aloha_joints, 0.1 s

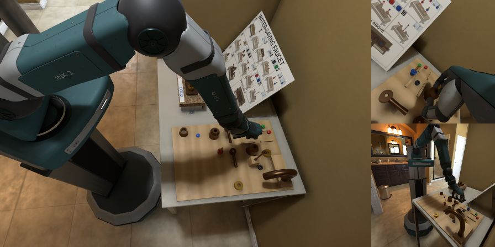R joints -24 59 95 -11 0, 612 265 90, 0 0 -100, 91 41 0, 16, tips 17 25 107, 17 69 108, 6 43 75. Torso joints 818. Base. Camera 474 -103 772, -14 45 -88, 94 34 2
[-0.424, 1.036, 1.657, -0.197, -0.001, 0.17, 0.017, 0.025, 0.107, 0.017, 0.069, 0.108, 0.006, 0.043, 0.075, 0.818, 0.000, 0.000, 0.000]

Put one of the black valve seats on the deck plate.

[-0.425, 1.032, 1.664, -0.202, -0.001, 0.17, 0.017, 0.024, 0.107, 0.017, 0.068, 0.107, 0.006, 0.043, 0.075, 0.818, 0.038, 0.001, 0.056]
